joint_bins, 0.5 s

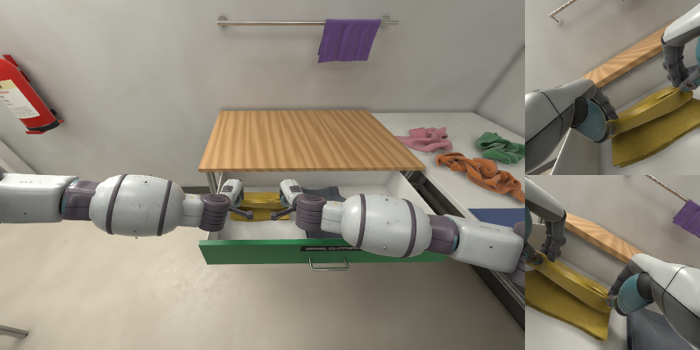R joints 89 46 -87 116 3 -63 88, 740 -85 82, 35 10 -93, 93 5 35, 0, tips 24 52 152, 26 71 155, 5 66 153. L joints 111 44 -114 116 5 -64 107, 739 96 82, 34 -8 -94, -94 2 -34, 1, tips 17 -50 151, 30 -70 154, 6 -73 155. Torso joints 381. Base. Head 0 42. Camera 237 0 672, 74 0 -67, 0 -100 0

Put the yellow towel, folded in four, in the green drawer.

124 129 127 130 135 127 126 0 128 128 128 128 128 128 128 128 128 124 129 127 130 134 129 125 0 128 128 128 128 128 128 128 128 127 128 128 128 128 128 128
